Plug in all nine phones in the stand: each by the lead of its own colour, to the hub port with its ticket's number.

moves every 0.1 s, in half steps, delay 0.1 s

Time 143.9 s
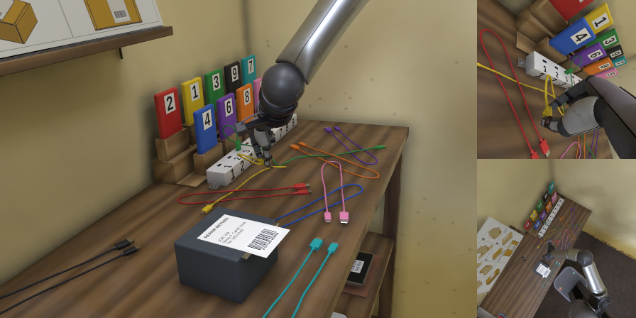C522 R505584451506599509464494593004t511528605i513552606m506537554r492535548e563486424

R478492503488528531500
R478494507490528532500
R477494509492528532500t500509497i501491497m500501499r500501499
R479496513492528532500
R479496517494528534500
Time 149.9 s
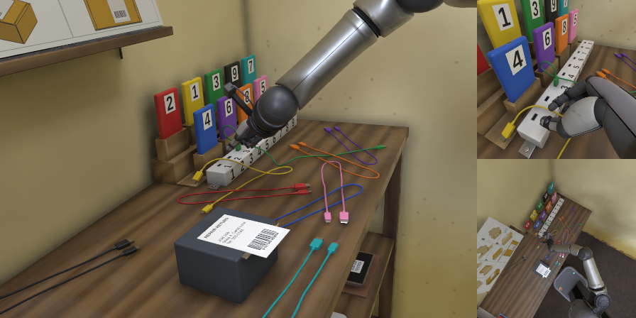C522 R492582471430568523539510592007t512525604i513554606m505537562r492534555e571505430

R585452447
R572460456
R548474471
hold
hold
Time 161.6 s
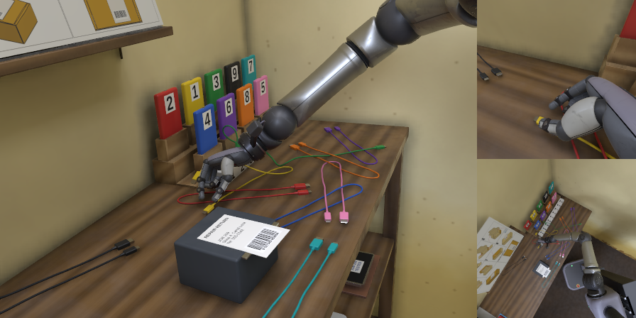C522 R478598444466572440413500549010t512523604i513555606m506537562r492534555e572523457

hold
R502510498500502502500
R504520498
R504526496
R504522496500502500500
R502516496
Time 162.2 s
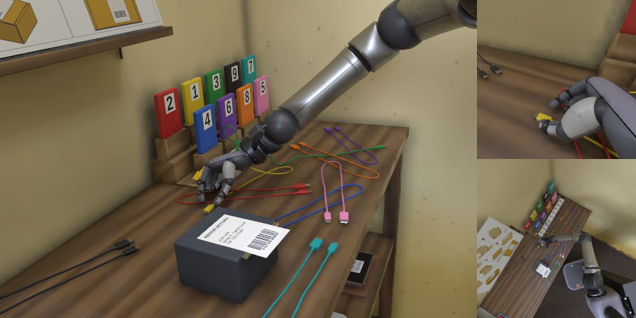C522 R478601444465572440413500550011t512522604i513557605m506537563r492534555e573525456

R502510498
R500506498
hold
hold
Rt499501500
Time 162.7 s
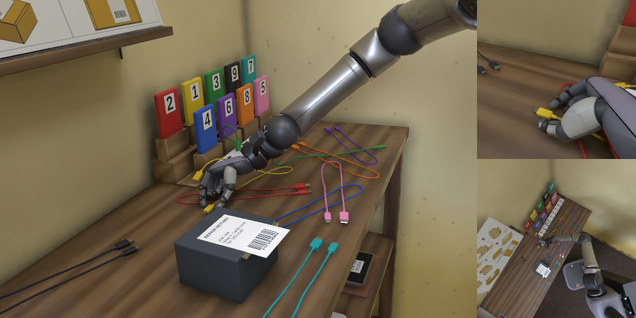C522 R478603444465572440414500551011t513523604i513557605m506537563r492534555e573527456

Rt499504500i500497500
Rt499505500i500496500
Rt499505500i500496500
Rt499505500i500495500
Rt499505500i500495500
Rt499505500i500495500
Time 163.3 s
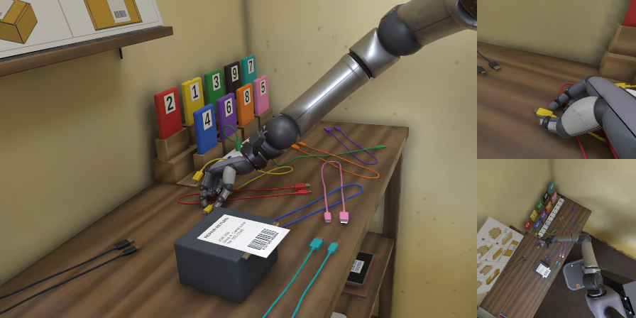C522 R478603444465572440414500551004t514527605i513552606m506537563r492534555e573527456

Rt499505500i501494500
Rt499504499i500496499
Rt499508497i501492497m500500498r500501498
Rt499509496i501490496m500500497r500500497
Rt500511496i502489496
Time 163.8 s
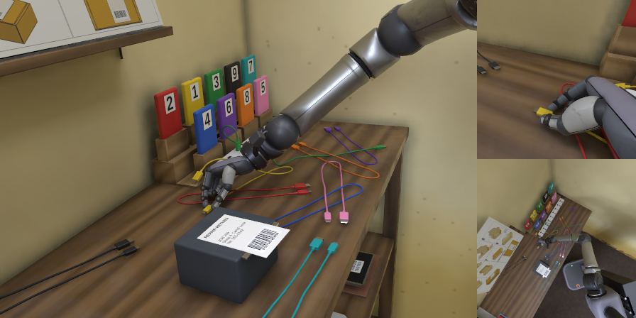C522 R478603444465572440414500551001t514530605i513550606m506537562r492534554e573527456

R502496498m500500497r500500498
R502490498r500500498
R500480498
R500470498t500508498i501492498m500500497r500500498
R500464498t500506499i500494499r500501498
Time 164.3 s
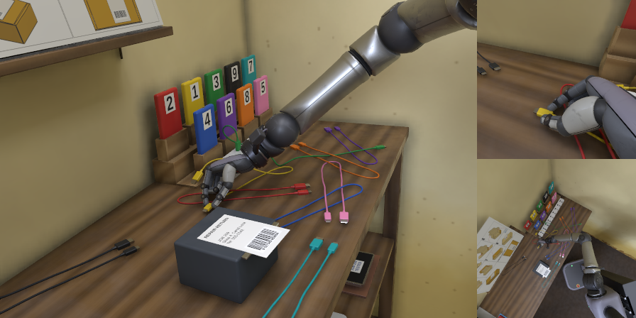C522 R478601444465572440414500551001t513530605i514550606m506537558r492534551e573526456

R500462498r500501499
R500472498i501494498
Rt501507498m500500501r500500501
R500492496
hold
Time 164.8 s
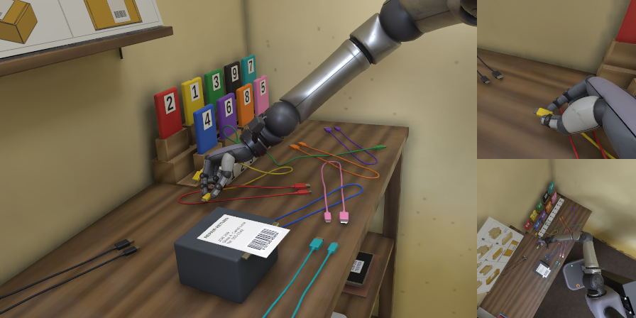C522 R478596444465572440414500551001t513529605i513550606m506537556r492535550e574521457

hold
hold
R502472500504500498500i501493498
R506448500510500495500t502508498i501492498
R514440499519500489500m500500499
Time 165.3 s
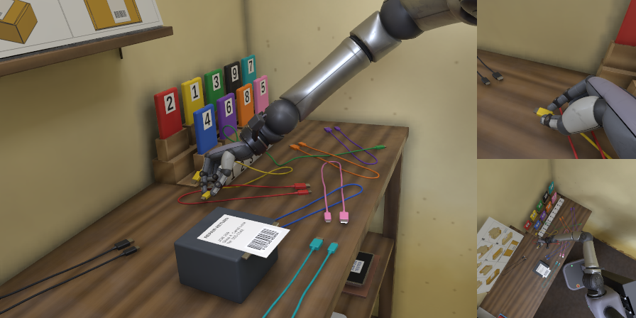C522 R478594444465572441414500551001t513530605i513550606m506537557r492535550e574520458

R520450495525500485500r500500499
R527464491529500484500t501510497i501490497m500500498r500501498
R532474492533498482500t501512496i502488496m500500498
R536480494537498478500t501510497i502490497m500500498r500501498
R538482500539498476500t499507497i501494497m500501498e483426489
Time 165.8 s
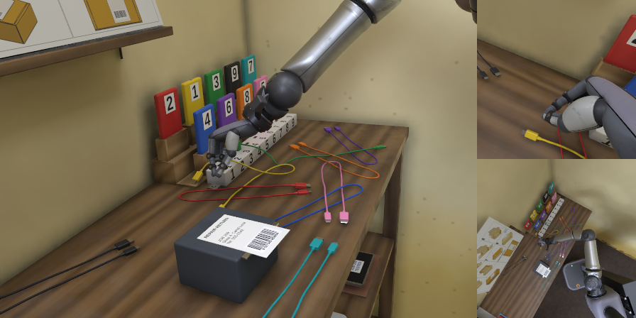C522 R484585445473585455414499551000t514535604i514544604m506537555r492536548e573503459

R534482506541500476500t498499501i499501501m500499506r500498505e483436487
R527480513541500478500t498501501i500498501m499499509r500498508
R523480519541498478500t499502501
R517480523541498478500t500503499i501496499m500500503
R511480525541498478500t501510497i502490497m500500499r500500499
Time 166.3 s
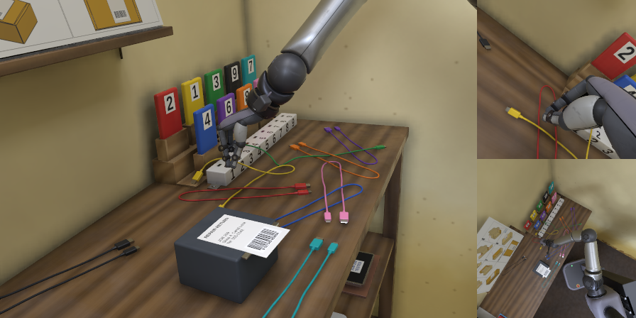C522 R490582448487598482413498550000t513535605i514545606m505536562r492534555e570489456

R507484520535500482500t500506498i501494498m500500497r500500498
Rt500506498r500500497
Rt500505499i500496499m500500498
R500496500502500498500t500505499
Rt500504498i500498499m500500501r500500501
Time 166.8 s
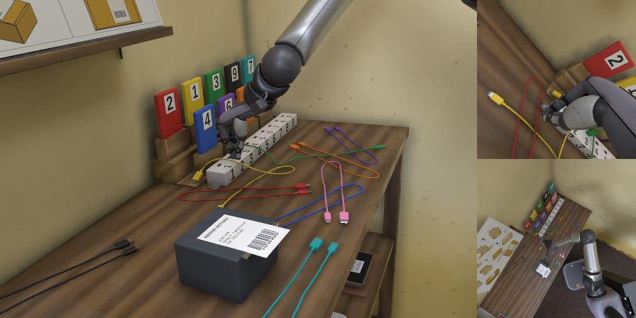C522 R492580452497600500413497549000t512534605i514543605m505536559r492534552e567485455

hold
hold
hold
Ri501499500
hold
